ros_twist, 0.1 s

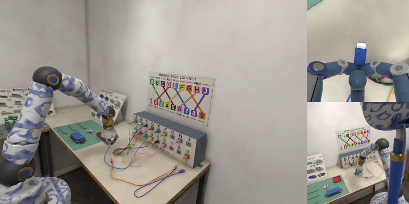R 501 122 50, 19 27 -94, 50 -86 -15, 9, tips 0 -7 133, 6 7 133, 18 -10 95. Base. Camera 30 -677 561, 70 67 -24, 70 -71 6

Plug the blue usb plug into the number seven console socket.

twist: {linear: {x: 0.077, y: -0.177, z: 0.121}, angular: {x: 0.19, y: -0.13, z: -0.67}}
gripper: {position: 0.000}
thumb: {thumb_x: 0.000, thumb_y: 0.000, thumb_z: 0.000}
index: {index_x: 0.000, index_y: 0.000, index_z: 0.000}
middle: {middle_x: 0.000, middle_y: 0.000, middle_z: 0.000}
cmd_vel: {linear: {x: 0.000, y: 0.000}, angular: {z: 0.00}}
